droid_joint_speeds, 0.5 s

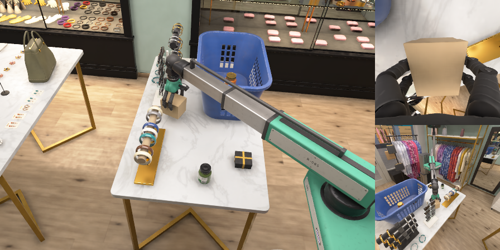R joints 41 197 225 0 -90 -107, 726 -596 121, 0 0 -100, 41 91 0, 85, tips 18 -52 147, 18 49 147, -18 49 147, -18 -51 146. Torso joints 777. Camera 560 616 1135, 5 -72 -69, -99 -10 3

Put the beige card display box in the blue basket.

[0.00, 0.000, 0.000, 0.00, 0.00, 0.00, 0.44, 0.000, 0.000, 0.000, 0.000, 0.000, 0.000, 0.000, 0.000, 0.000, 0.000, 0.000, 0.000, 0.100]
